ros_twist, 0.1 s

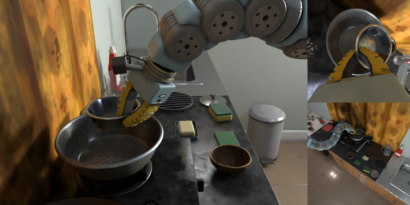R 754 -119 238, 53 -13 -84, 56 -69 46, 1. Base. Camera 668 401 534, 4 -90 -44, -100 -3 -4

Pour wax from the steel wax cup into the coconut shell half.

twist: {linear: {x: -0.204, y: 0.009, z: 0.007}, angular: {x: 0.06, y: 0.05, z: -0.31}}
gripper: {position: 0.000}
cmd_vel: {linear: {x: 0.000, y: 0.000}, angular: {z: 0.00}}
